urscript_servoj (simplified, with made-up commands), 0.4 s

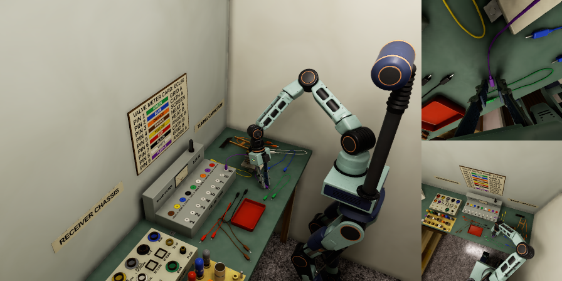R joints 28 60 53 110 135 -55 -117, 388 123 27, -32 7 -95, -24 -97 0, 23. Torso joints 379. Base. Camera -159 1411 1226, 47 -68 -56, -83 -56 0
servoj([0.4863, 1.0552, 0.9237, 1.9211, 2.3559, -0.9643, -2.0410])
rq_move(213)
set_torso([0.379])
set_base([0.000, 0.000, 0.0000])

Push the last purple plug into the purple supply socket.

servoj([0.4666, 1.2311, 0.9516, 1.6411, 2.5102, -1.2926, -2.2426])
